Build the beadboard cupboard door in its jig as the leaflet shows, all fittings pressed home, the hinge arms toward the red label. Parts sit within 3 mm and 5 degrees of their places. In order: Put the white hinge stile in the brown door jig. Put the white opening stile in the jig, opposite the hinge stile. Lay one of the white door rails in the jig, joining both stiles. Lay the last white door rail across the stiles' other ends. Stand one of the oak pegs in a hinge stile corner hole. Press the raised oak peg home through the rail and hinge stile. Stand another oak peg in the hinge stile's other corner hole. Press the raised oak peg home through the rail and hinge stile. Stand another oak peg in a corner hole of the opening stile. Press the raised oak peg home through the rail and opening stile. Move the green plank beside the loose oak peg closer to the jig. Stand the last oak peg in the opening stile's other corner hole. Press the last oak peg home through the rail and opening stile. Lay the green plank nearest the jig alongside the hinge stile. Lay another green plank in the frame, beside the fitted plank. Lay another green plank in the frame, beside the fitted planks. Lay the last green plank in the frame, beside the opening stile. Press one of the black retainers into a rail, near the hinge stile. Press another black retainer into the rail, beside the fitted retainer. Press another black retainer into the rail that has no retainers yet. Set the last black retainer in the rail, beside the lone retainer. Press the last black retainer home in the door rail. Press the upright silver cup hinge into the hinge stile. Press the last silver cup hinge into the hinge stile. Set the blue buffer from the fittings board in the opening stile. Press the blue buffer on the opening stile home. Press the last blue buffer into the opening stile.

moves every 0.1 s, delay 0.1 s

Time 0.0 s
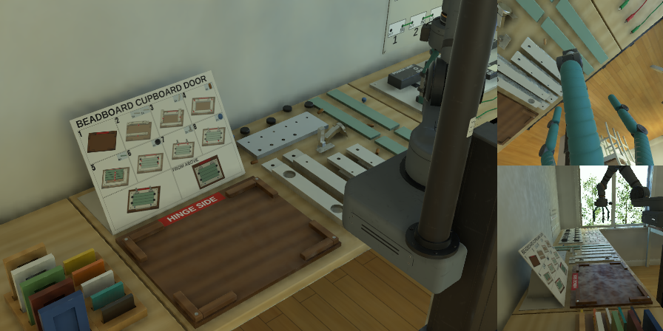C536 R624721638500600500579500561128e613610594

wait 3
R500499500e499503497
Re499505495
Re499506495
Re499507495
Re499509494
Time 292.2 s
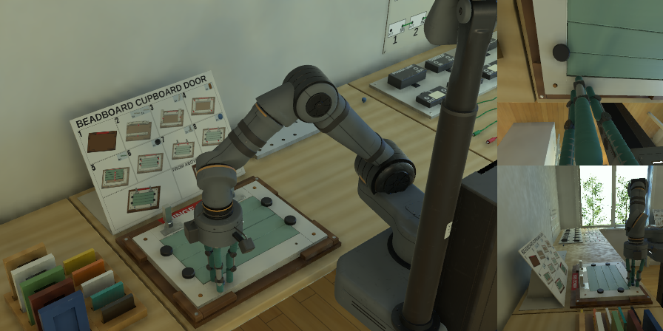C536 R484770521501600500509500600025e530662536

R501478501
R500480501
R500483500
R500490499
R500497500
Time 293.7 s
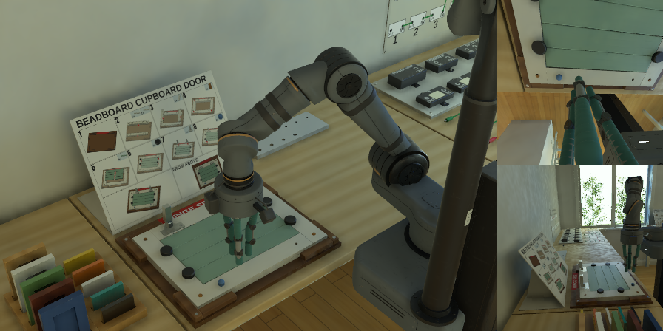C536 R499760532501600500509500600025e548658548

B499442499
B500437500
B500434500
B500432499
B500432499
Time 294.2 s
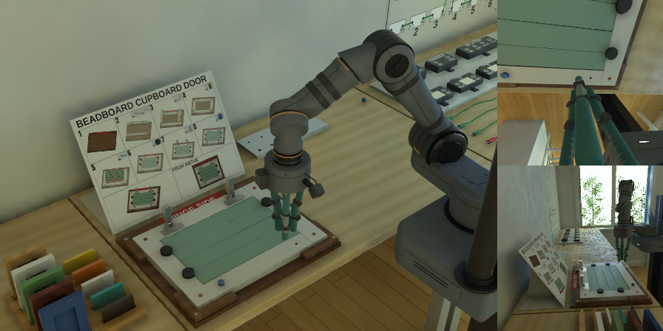C536 R527760554501600500509500600025e576658570

B499432500
B499434500
B500436500
B500441500
B500446499
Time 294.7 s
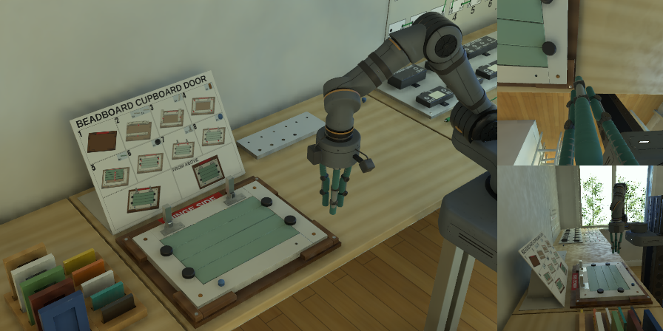C536 R558760578501600500509500600025e604658591

B500452499
B500459500
B500467500
B500476500
B500485500
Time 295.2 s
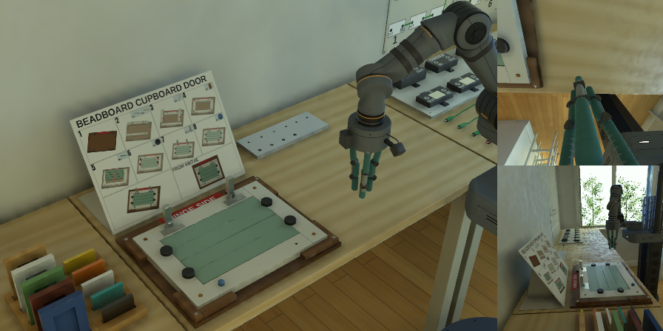C536 R573760589501600500509500600025e621658604

B500494500
hold
hold
R502500515500505500497
R504500532501511501500
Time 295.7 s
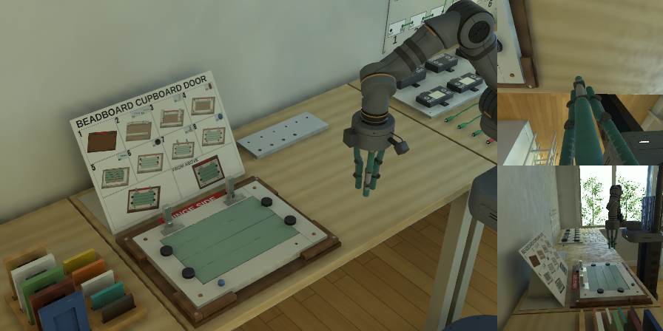C536 R574760592501600500512500599023e623658606

R506500544501515502500
R507500549501516502500
R507500552501516502500
R507501553502515501500
R508501553502513501500
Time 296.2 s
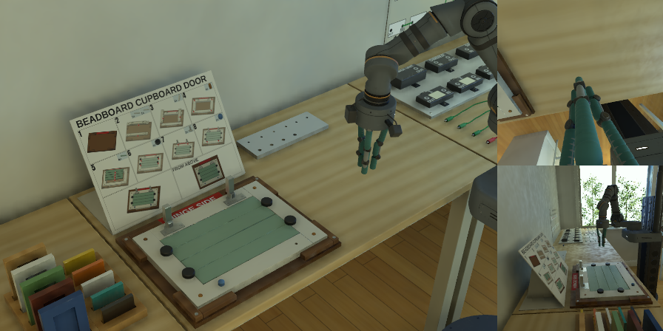C536 R578760618498600502540499592022e630656619

R508502552502513502500
R507502553501513502500
R507502553501512501500
R507502553502512502500
R507502552502512502500
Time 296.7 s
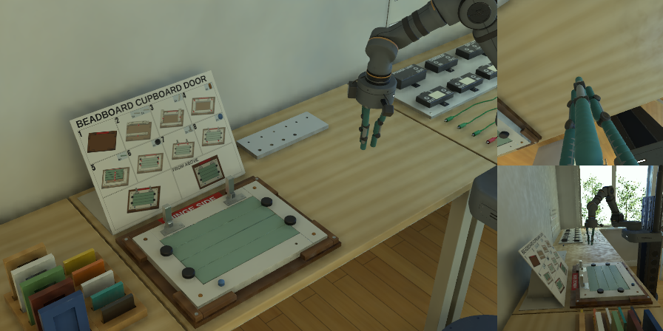C536 R582761647496600505561499579022e634657631

R508502552501512502500
R507502553501512502500
R507503553502512502500
R507503552502512502500
R507503552501512502500
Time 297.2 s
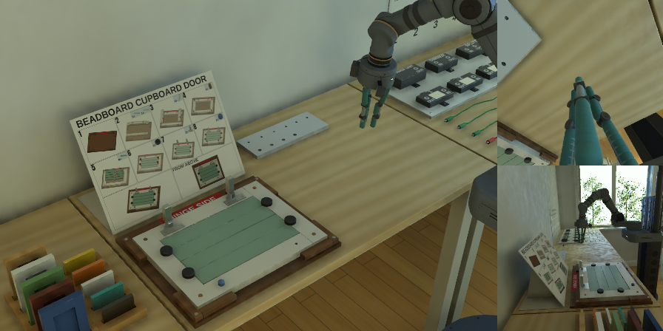C536 R587763679494600507579500562022e636662645

R507503553501512502500
R507503553502512503500
R507503552502512503500
R507503552501513503500
R506504552501514503500
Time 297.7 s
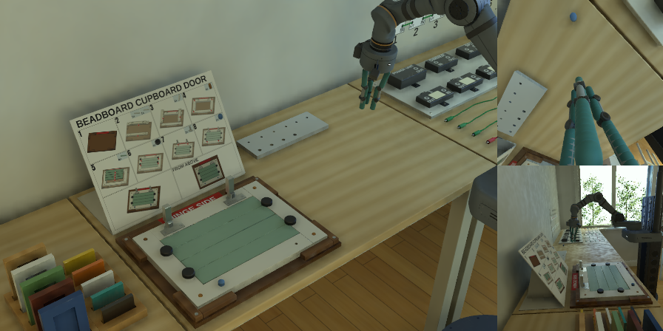C536 R591764704492599509590503543022e636670660

R506505552502515503500
R507505552502515503500
R506506547502515504500
R505509540501514504500
R501512525501508502500
